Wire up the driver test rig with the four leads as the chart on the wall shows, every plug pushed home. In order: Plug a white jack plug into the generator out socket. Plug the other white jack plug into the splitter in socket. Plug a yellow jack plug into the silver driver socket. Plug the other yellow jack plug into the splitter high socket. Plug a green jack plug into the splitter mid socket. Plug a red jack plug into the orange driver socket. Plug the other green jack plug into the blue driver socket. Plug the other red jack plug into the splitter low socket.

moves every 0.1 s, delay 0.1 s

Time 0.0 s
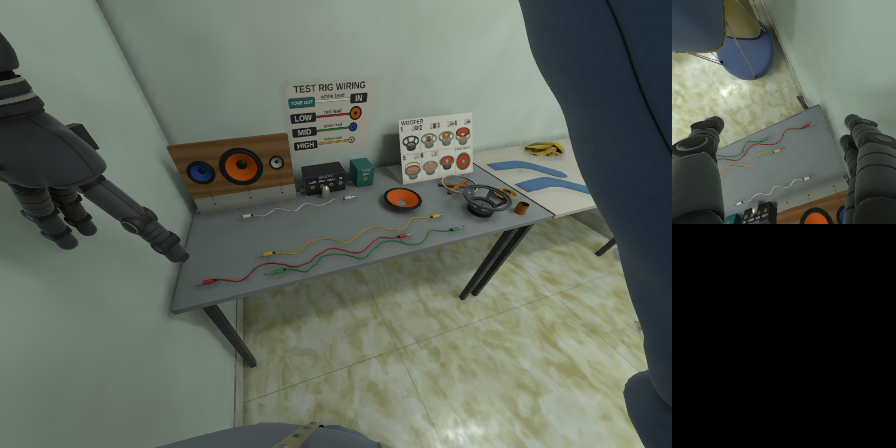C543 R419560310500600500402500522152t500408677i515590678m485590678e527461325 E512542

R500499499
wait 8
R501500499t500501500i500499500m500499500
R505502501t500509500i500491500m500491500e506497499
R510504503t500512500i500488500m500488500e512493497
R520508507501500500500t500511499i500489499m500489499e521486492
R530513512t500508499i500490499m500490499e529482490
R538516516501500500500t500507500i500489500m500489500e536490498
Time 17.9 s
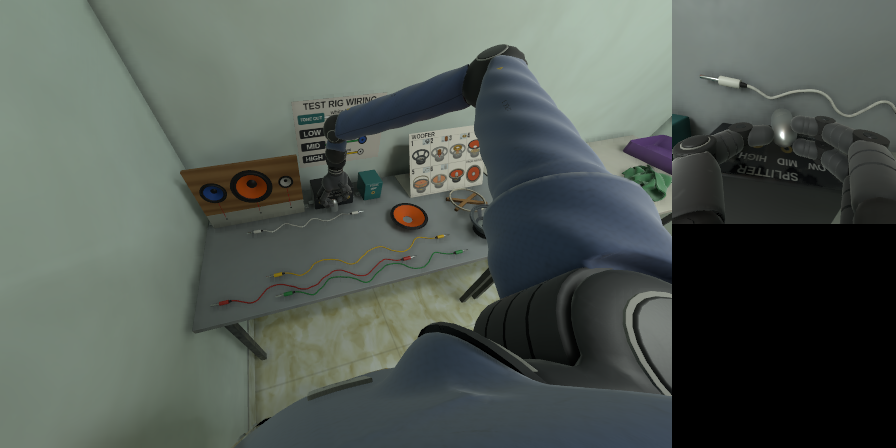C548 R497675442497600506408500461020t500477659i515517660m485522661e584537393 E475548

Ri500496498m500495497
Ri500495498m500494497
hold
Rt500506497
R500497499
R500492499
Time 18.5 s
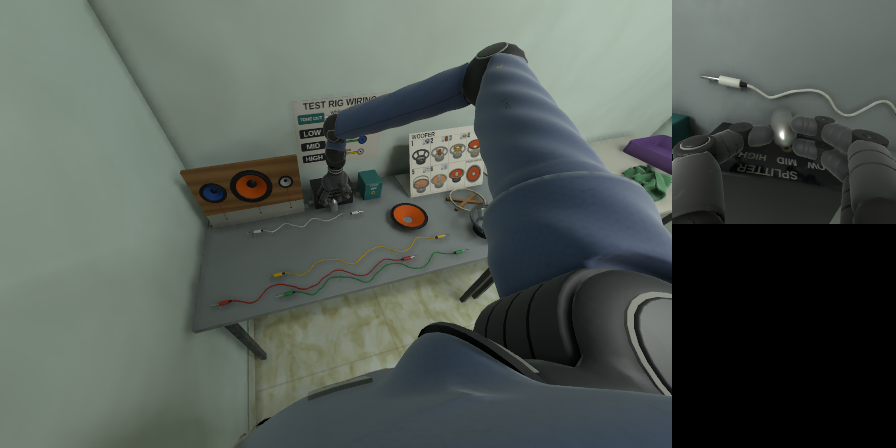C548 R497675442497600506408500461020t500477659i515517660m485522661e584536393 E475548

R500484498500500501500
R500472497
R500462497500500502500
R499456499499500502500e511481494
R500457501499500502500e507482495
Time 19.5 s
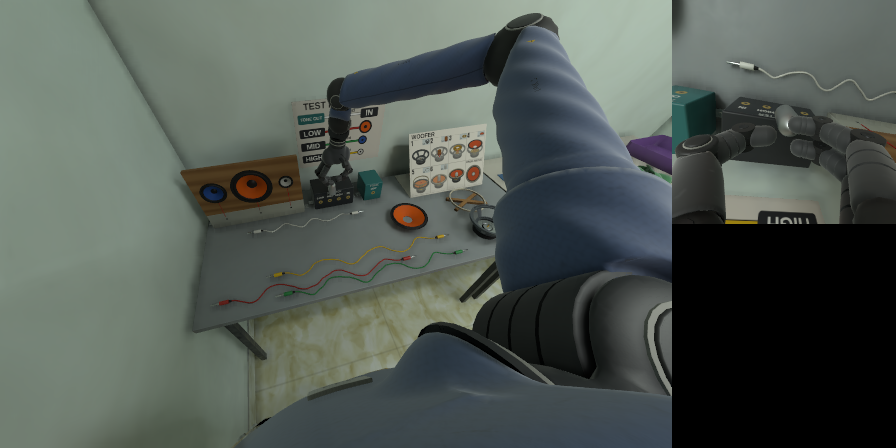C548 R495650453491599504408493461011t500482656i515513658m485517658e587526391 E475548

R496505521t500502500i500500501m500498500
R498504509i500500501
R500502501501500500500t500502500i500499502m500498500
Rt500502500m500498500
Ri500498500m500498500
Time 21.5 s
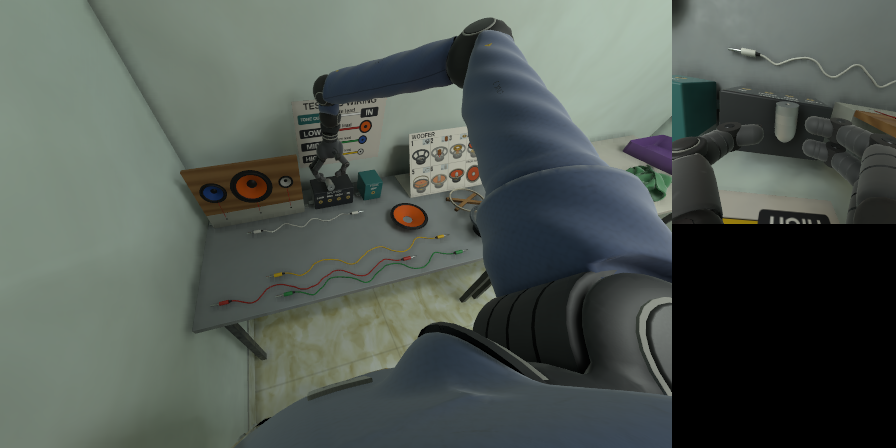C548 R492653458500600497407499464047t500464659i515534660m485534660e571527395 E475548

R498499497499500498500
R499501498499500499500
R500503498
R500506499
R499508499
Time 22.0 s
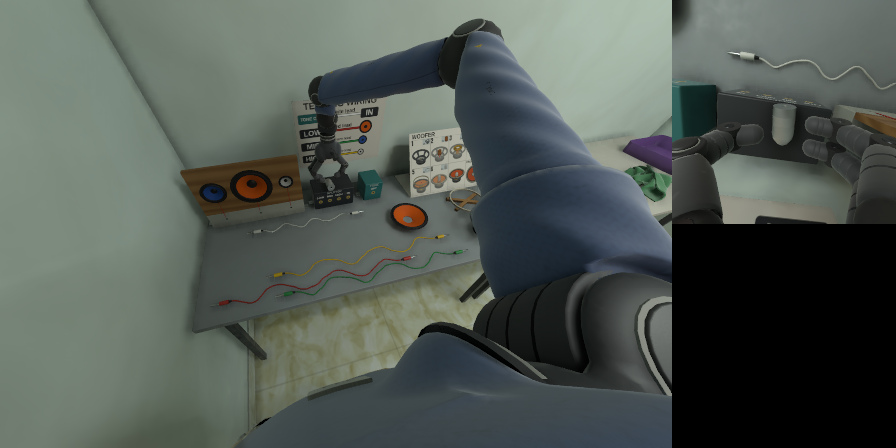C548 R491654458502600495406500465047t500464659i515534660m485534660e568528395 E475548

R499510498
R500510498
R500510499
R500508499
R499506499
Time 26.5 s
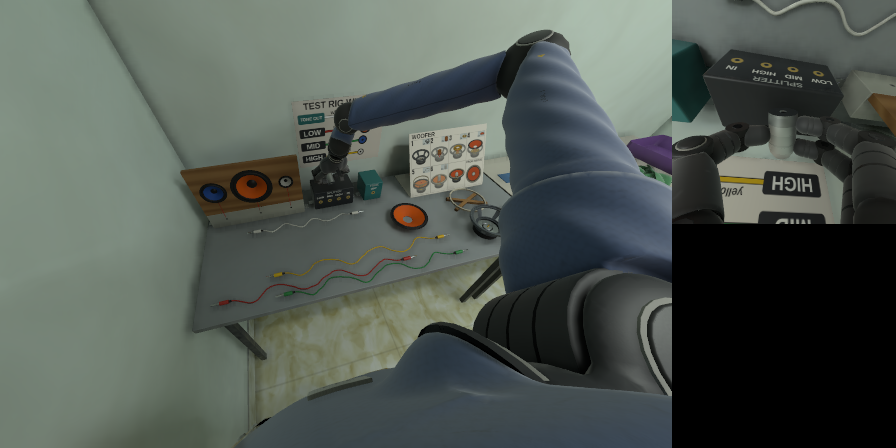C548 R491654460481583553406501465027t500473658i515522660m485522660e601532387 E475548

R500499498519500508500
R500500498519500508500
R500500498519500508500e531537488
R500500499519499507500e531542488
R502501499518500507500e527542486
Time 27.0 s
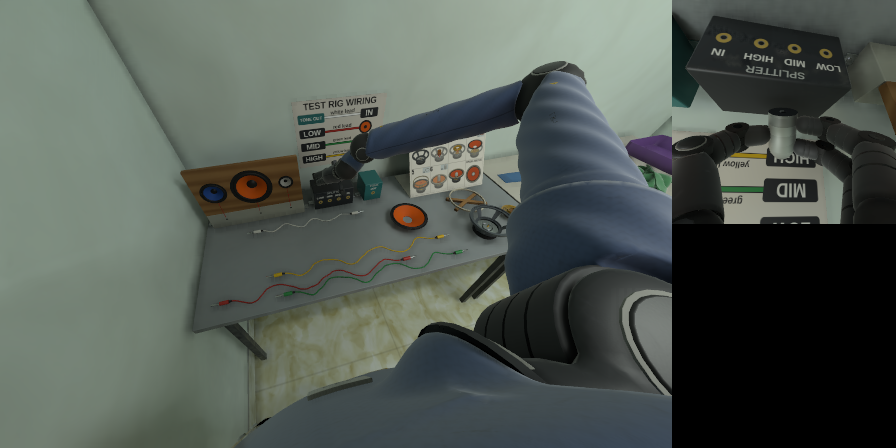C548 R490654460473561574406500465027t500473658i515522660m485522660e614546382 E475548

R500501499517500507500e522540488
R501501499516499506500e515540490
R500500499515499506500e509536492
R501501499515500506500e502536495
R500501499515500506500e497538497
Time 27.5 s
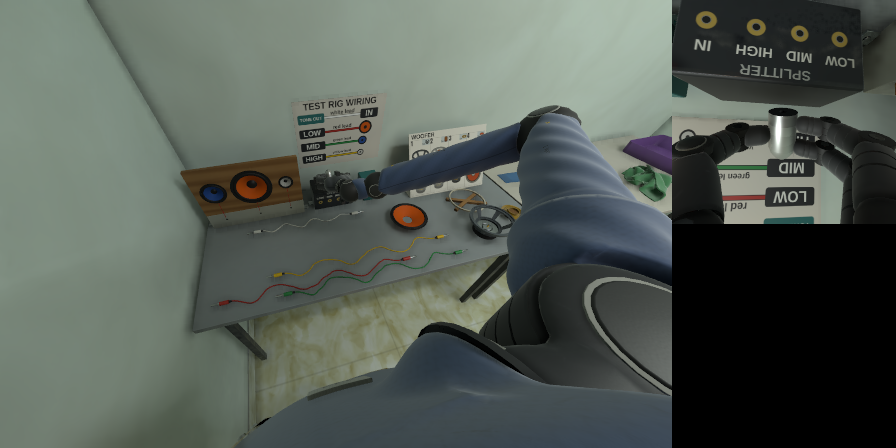C548 R490655460467535588406499465027t500473658i515522660m485522660e620565378 E475548

R500502499516499506500e491543499
R500502500517499506500e487545499
R501503500517500506500e482545500
R501505500515501505500
R501505499512501503500
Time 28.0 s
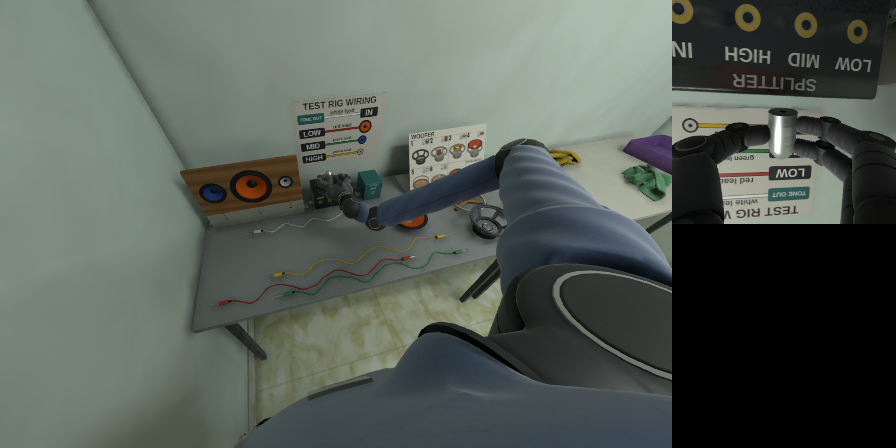C548 R490656461465510593406499465027t500473658i515522660m485522660e615583377 E475548

R499504498507500502500m500495498
R499502498504500501500
hold
hold
hold
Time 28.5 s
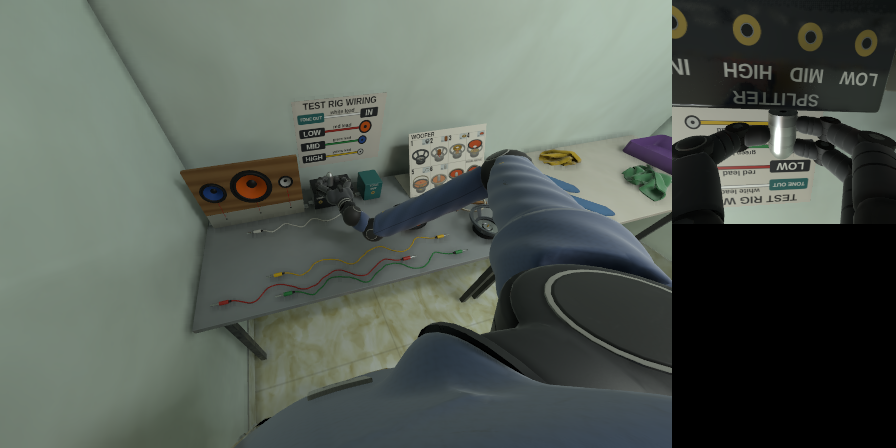C548 R490657461465506593406500465026t500473658i515522660m485522660e612588378 E475548

hold
R499500499
hold
R500501499
R500501499
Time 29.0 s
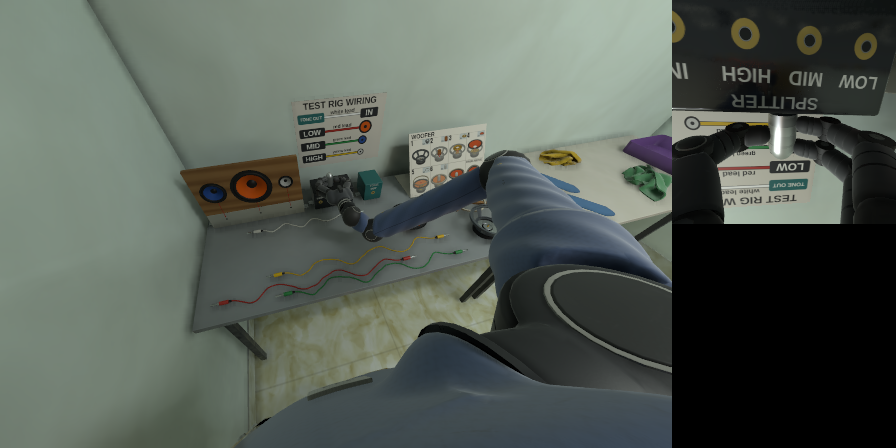C548 R491658461465505593406500465026t500473658i515522660m485522660e611589378 E475548

R499501498
R499500498
hold
hold
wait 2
R500500499
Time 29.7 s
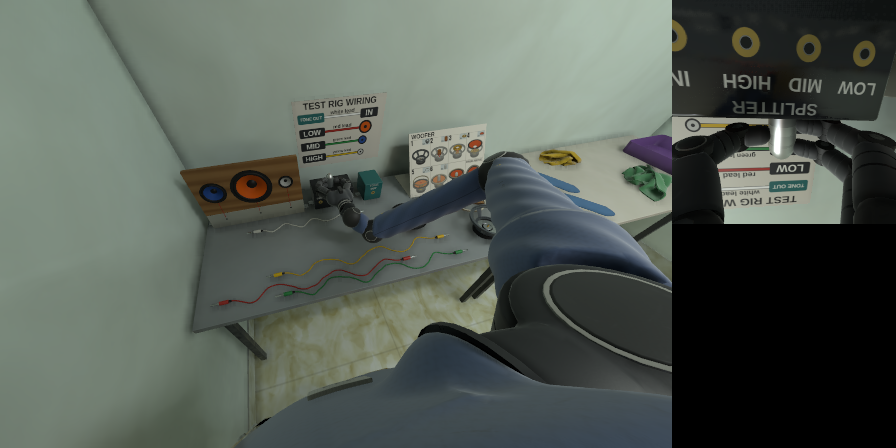C548 R490659461465505593406500465026t500473658i515522660m485522660e611589378 E475548

R500501499
R499501499
R500498499
hold
hold
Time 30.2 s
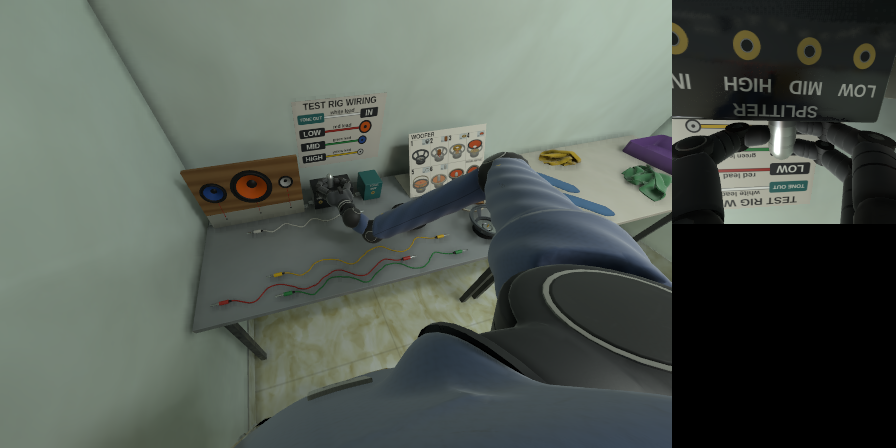C548 R491659461465505593406500465026t500473658i515522660m485522660e611590378 E475548

R499498498
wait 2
Rt500504499i500496499m500497499
Rt500501500i500499500m500499500
Rt500499500i500501500m500501500
Rt500497500i500503500m500503500
Rt500496500i500504500m500504500
Rt500494501i500507500m500507500
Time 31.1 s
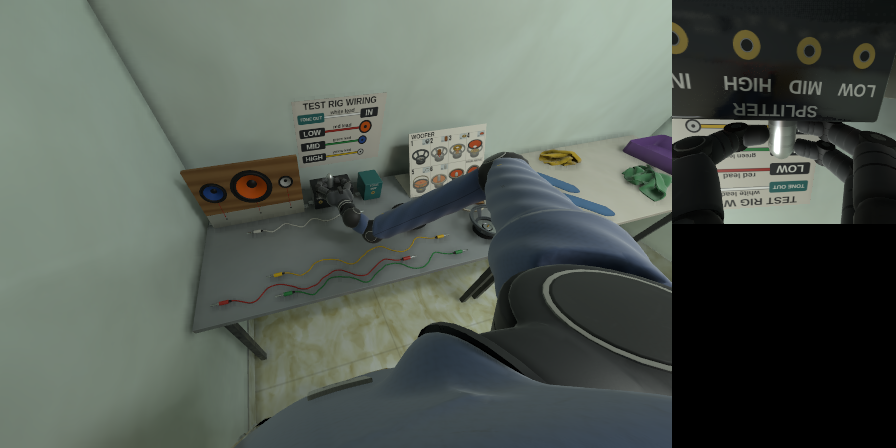C548 R490659461465505593406500465032t500470659i515525660m485524660e611590378 E475548

Rt500496500i500507500m500507500
hold
Rt500500499m500503500
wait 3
R500498498
R501498495
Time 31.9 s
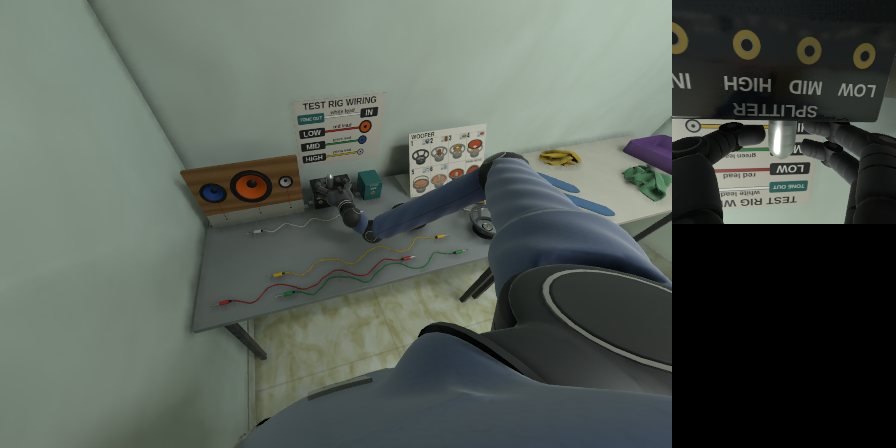C548 R490659461465505593406500465043t500467658i515532660m485531660e611590378 E475548

R503497490
R505496484
R507496479
R508496475498501499500e511497495
R508496474494501498500e515489495
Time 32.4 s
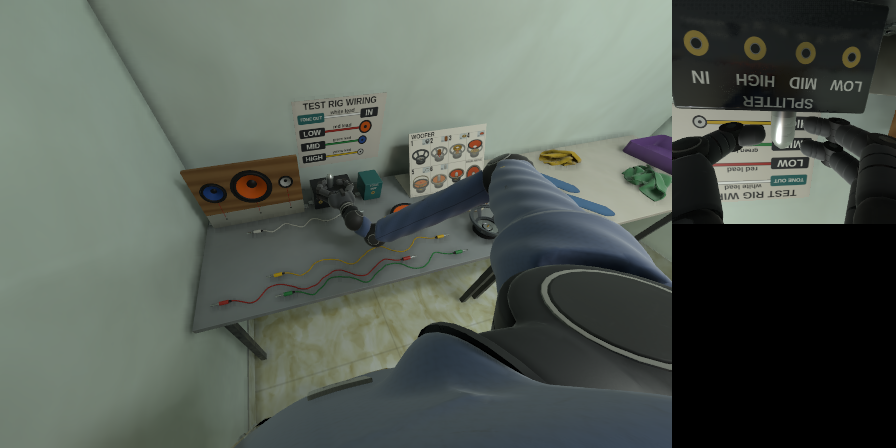C548 R493658454465506593406500465043t500467658i515532660m485531660e615590376 E475548

R508495474490501497500
R509497475487501495500
R508497476485501494500
R506497478484500495500e529468489
R505497481486500495500e524467491
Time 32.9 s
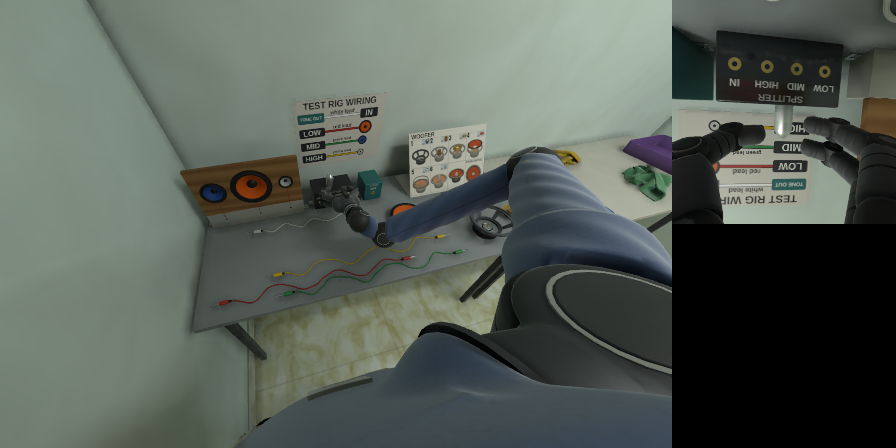C548 R498658440468531590406500467043t500467658i515532660m485531660e627578371 E475548

R505497484488500495500e521470491
R505498486488500496500e520476490
R504499486488500497500
R504499487489501497500
R503498489489500496500e505481499
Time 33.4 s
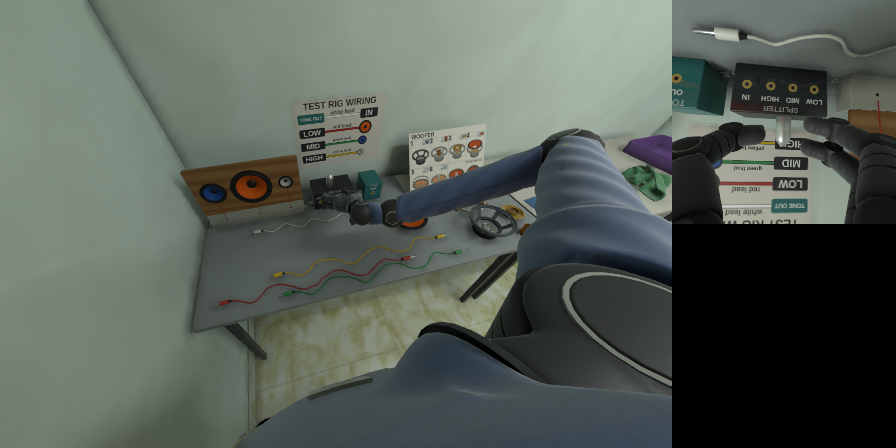C548 R501658434472548583405499468043t500467658i515532660m485531660e635568368 E475548

R504499490489500496500e498477504
R504501492488501496500e493479509
R503503494486501496500
R502504496485501495500
R501506499483501495500
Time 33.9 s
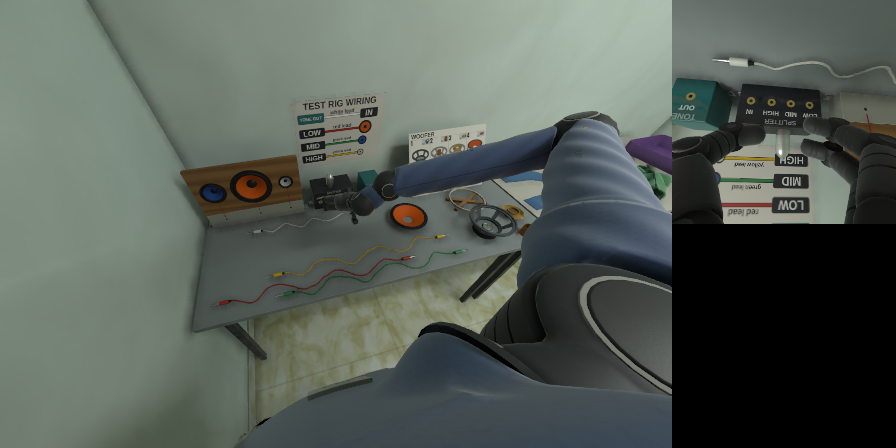C548 R503660429475565572405499468043t500467658i515532660m485531660e631559371 E475548

R500509501481502495500
R500510504480502494500
R499511503480501494500
R499510504480501494500
R499510504480501495500e476490515
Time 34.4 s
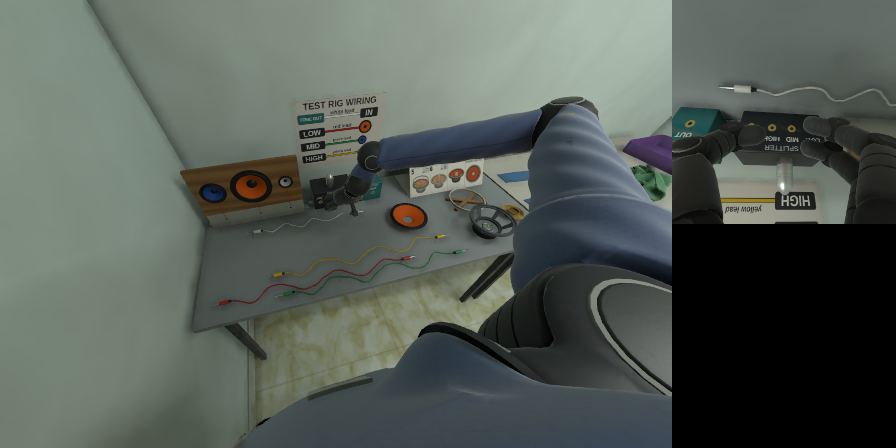C548 R504667430483588545405497470043t500467658i515532660m485531660e621555379 E475548

R499511504480501495500e475493515
R499511505481501495500
R497513507482501495500
R497515510484501496500
R496516512487500497500
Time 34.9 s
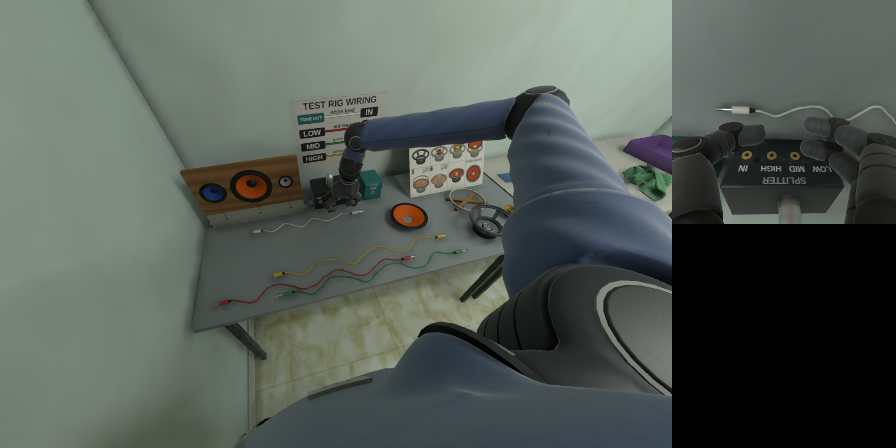C548 R503673432490598517404495473043t500467658i515532660m485531660e607554386 E475548

R497515512490500497500
R497511510493500498500
R498507507496500499500
R499502503499500499500
hold
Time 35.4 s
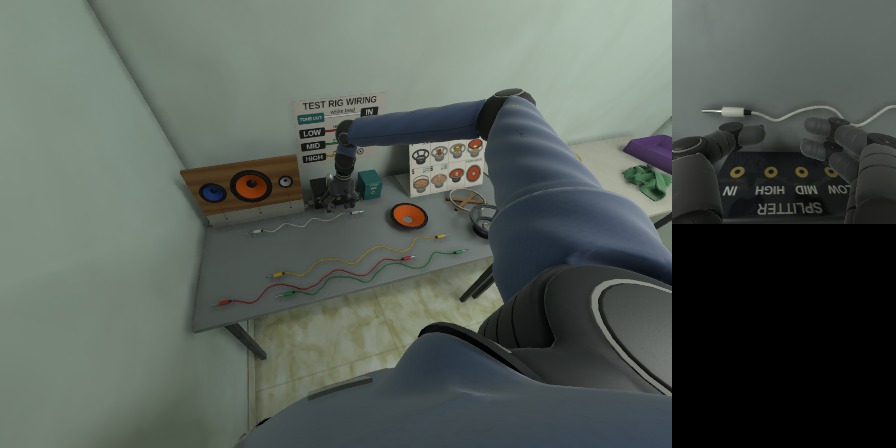C548 R503680437494600502404494474043t500467658i515532660m485531660e598556389 E475548

hold
R499499499
R499499499
hold
Rt500505500i500496499m500497500
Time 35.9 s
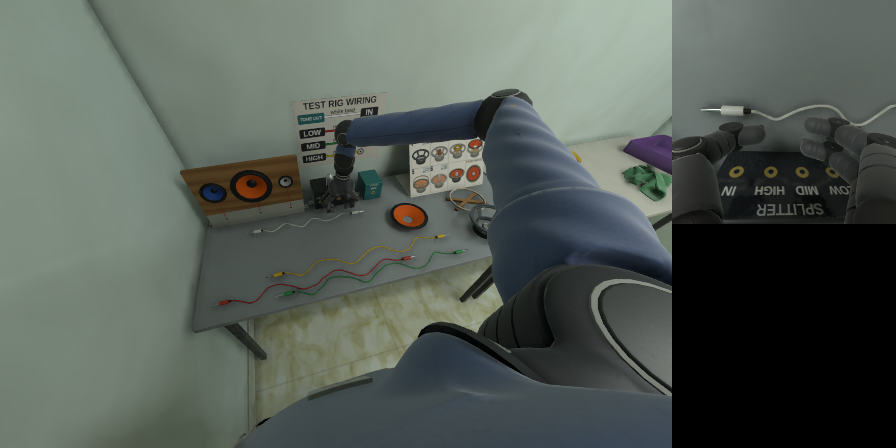C548 R502681438494600502404495474043t500467658i515532660m485531660e598556389 E475548

R499500499t500506500i500495499m500495500
R499502501t500506500i500495500m500495500
R499503502i500495500m500495500
R498503501t500499500i500499500m500499500
R498503501t500505498i500495498m500495498
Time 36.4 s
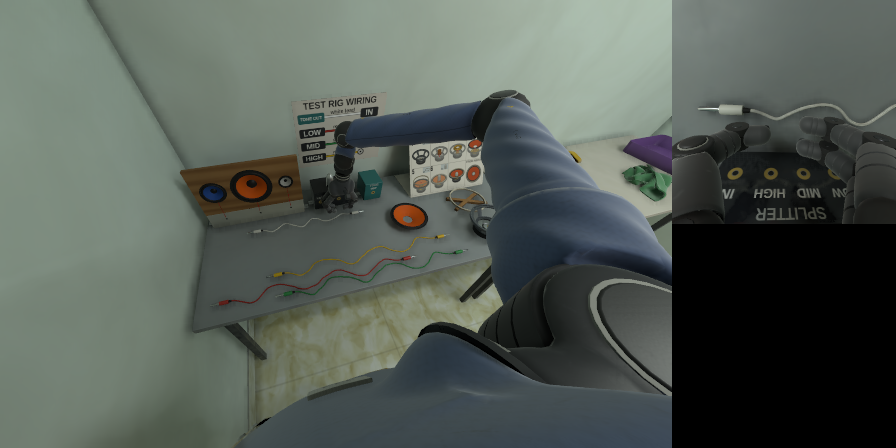C548 R502682438494600502404495474030t500473658i515526660m485525660e597557390 E475548

R499503501500500500500t500499500i500499500m500499500
R499503501t500505498i500494498m500494498
R499503501t500499501i500501501m500501501
R499503501e496501501
R499503500
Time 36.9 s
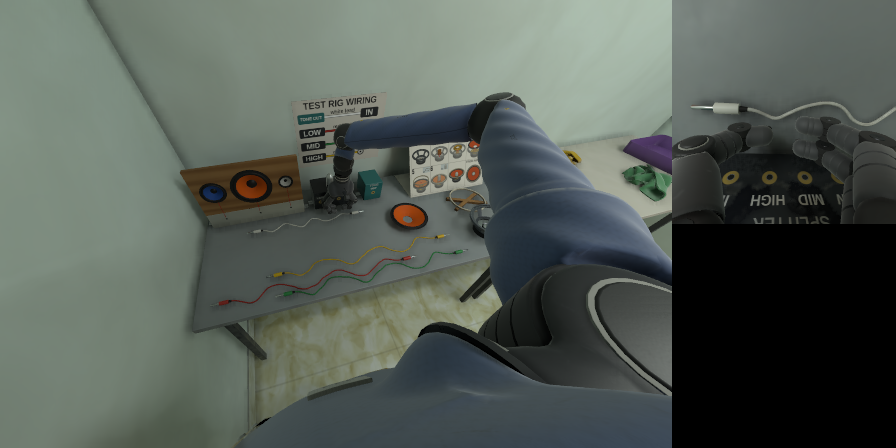C548 R502686440494600502404495474027t500475658i515524660m485524660e595559390 E475548

R499503500t500499501
R500504499
R500503499
R500503499
R499504499
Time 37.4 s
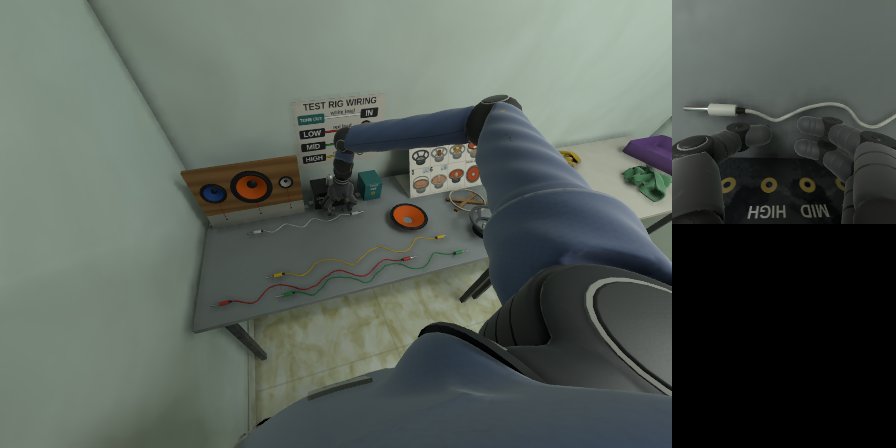C548 R502688440494600502404495474028t500474659i515524660m485524660e595560390 E475548

R499504499
R500503499
R500503499
R500503498
R499498499
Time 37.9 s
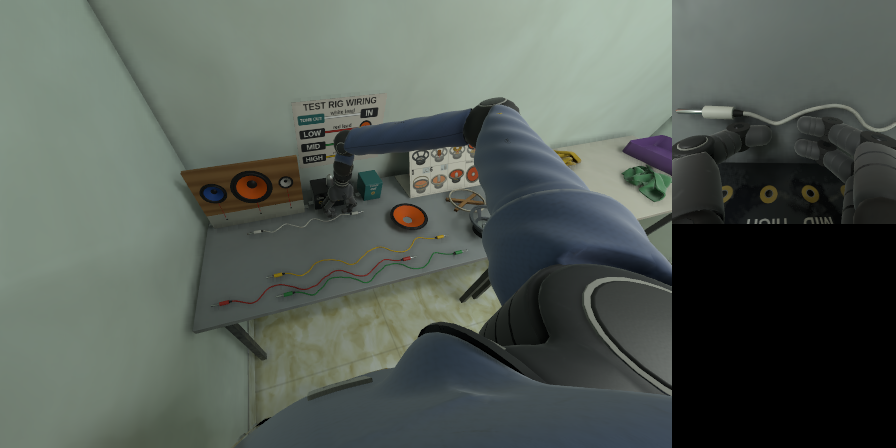C548 R502691440494600502404495474028t500474658i515524660m485524660e594561391 E475548

hold
hold
R500498498
hold
hold
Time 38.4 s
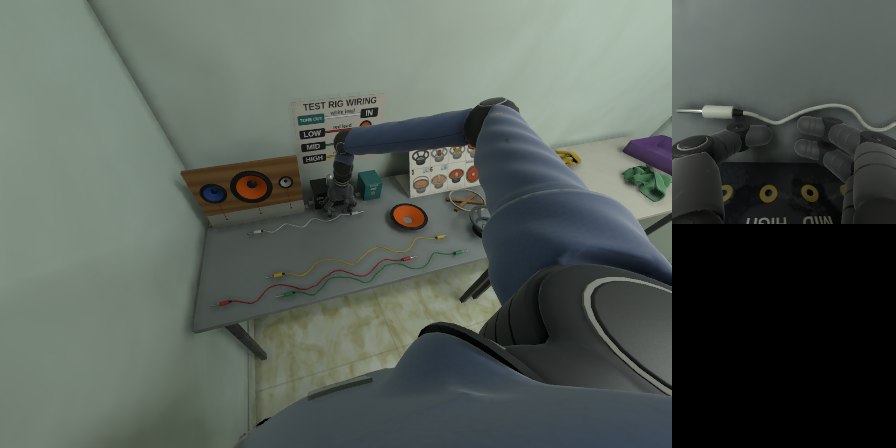C548 R502690440494600502404495474028t500474658i515524660m485524660e594561390 E475548

R500498496
R501498492
R503498486
R505498481499500501500
R505498478
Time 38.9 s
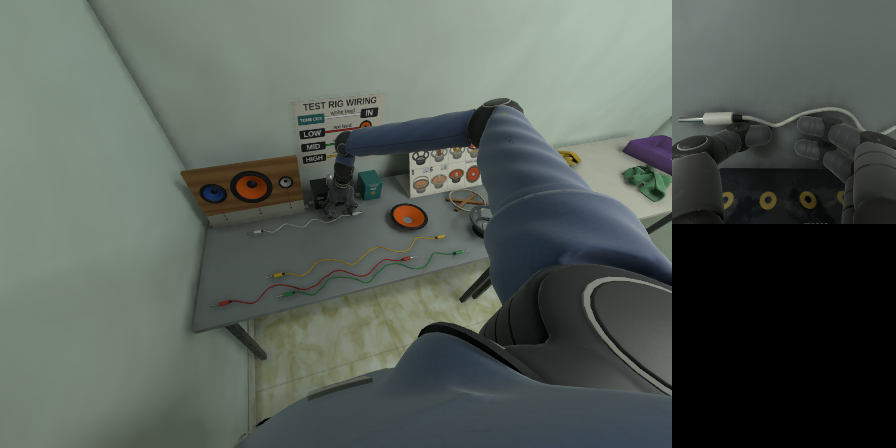C548 R503690435494600502404494474028t500474659i515525660m485524660e598562389 E475548

R505498479500499500500
R503496487
R501494494
R499488498
R499483500
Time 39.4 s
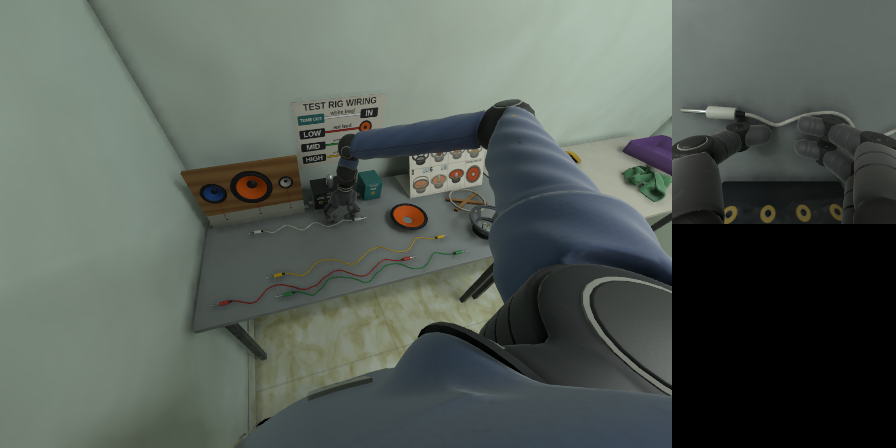C548 R504688430494600502404494473028t500474659i515525660m485524660e602561388 E475548

R499481500e499492501
R499484499e499492501
R499491499
R500497499
hold
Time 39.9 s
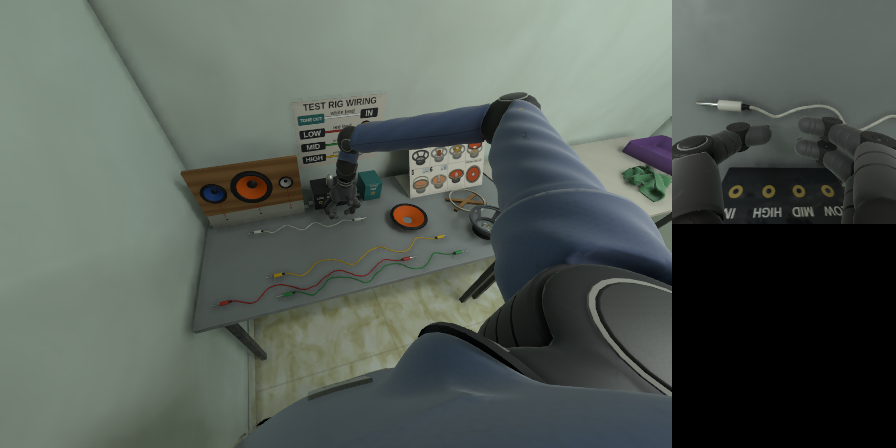C548 R504682430494600502404494473028t500474659i515525660m485524660e602558388 E475548

hold
hold
R500498498500502500500
R501498498500505500500
R503499499500509500500
R504499499500512500500
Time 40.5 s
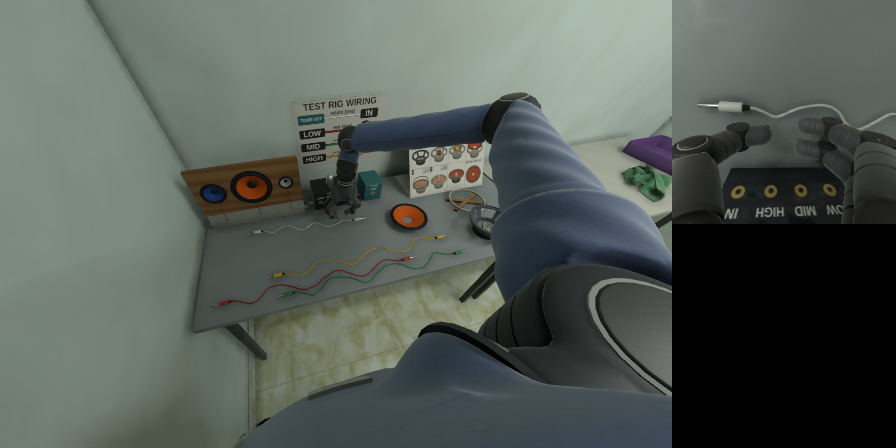C548 R505682430494600502402494480028t500474659i515525660m485524660e603558387 E475548

R505499498500515499500
R506499498500517499500
R506499498500517500500
R507499498500518500500
R506499499500518499500e502501499
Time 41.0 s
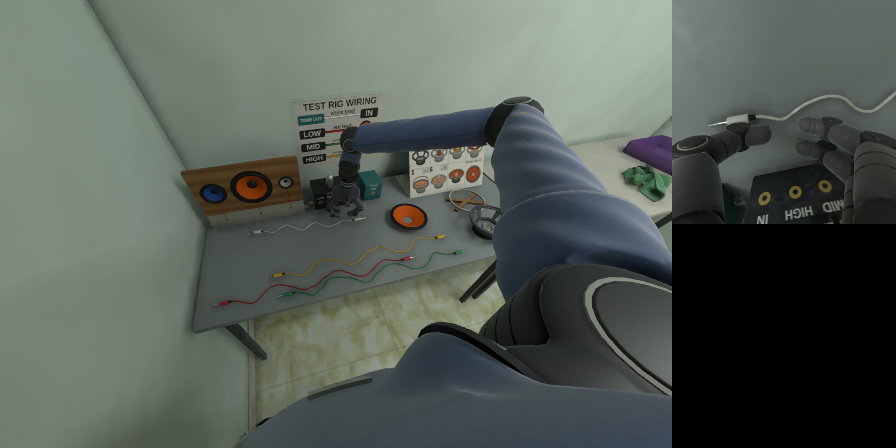C548 R508683430495600503400495507028t500474659i515525660m485524660e606560386 E475548

R506499499500518499500
R506498499500518500500
R506499498500518500500
R506499498500518499500
R507499498500518499500
